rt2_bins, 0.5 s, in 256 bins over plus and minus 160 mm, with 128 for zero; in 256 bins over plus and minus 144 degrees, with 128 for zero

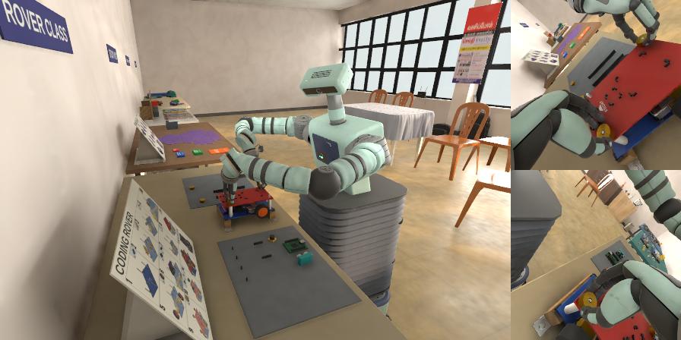R 426 -41 101, 0 0 -100, -19 98 0, 18, tips 12 24 104, 20 54 105, 5 55 104. L 582 55 107, 0 2 -100, -6 100 2, 23, tips 12 -22 104, 20 -58 105, 5 -58 105. Base. Camera 793 930 560, -31 -88 -35, -94 34 -1

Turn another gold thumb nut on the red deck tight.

0 128 128 128 128 128 75 247 128 129 128 128 127 128 128 128 128 128 128 128 128 128 181 184 129 127 128 128 129 128 128 129 128 128 128 128
